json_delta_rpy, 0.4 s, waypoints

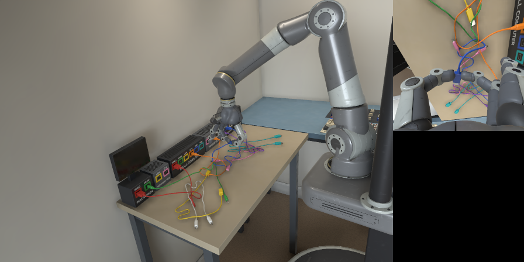R 500 53 104, 0 0 -100, 98 -18 1, 10, tips 0 -19 157, 30 101 174, 0 14 159, -30 100 174. Base. Camera -143 940 653, 63 -67 -40, -76 -64 -13

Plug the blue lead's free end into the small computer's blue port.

{"arm": {"position": {"x": 33.9, "y": 12.3, "z": -8.3}, "rotation": {"roll": -2.2, "pitch": 0.3, "yaw": 39.5}, "grip": 0.00, "thumb": {"thumb_x": 0.0, "thumb_y": 18.2, "thumb_z": -11.2}, "index": {"index_x": 0.0, "index_y": -4.3, "index_z": 1.4}, "middle": {"middle_x": 0.0, "middle_y": -29.4, "middle_z": -20.1}, "ring": {"ring_x": 0.0, "ring_y": -3.3, "ring_z": 1.6}}, "base": {"forward": 0.2, "left": 0.0, "turn_left": 0.0}}
